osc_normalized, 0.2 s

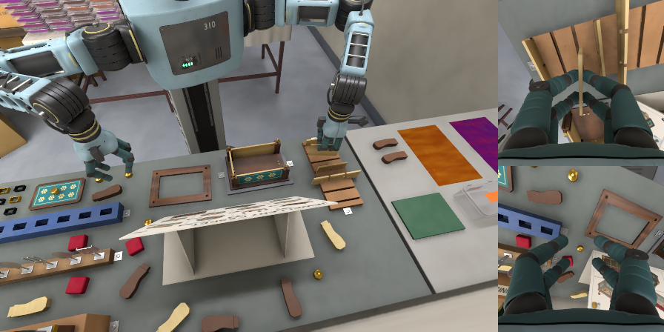R 313 -339 181, 0 0 -100, 0 100 0, 33, tips 19 -25 131, 19 25 131, -19 25 131, -19 -25 131. L 474 255 99, 0 0 -100, 86 -52 0, 0, tips 18 7 130, 19 -7 131, -19 -7 131, -19 7 131. Base. Camera 786 -194 691, -50 27 -82, 47 88 -1

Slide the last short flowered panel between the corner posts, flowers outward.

[0.000, 0.000, 0.000, 0.000, 0.000, 0.000, 0.41, 0.000, 0.000, 0.000, 0.000, 0.000, 0.000, 0.000, 0.000, 0.000, 0.000, 0.000, 0.000, -0.079, -0.170, 0.108, 0.009, 0.002, -0.461, 1.00, 0.000, 0.000, 0.000, 0.000, 0.000, 0.000, 0.000, 0.000, 0.000, 0.000, 0.000, 0.000, 0.000, 0.000, 0.000]
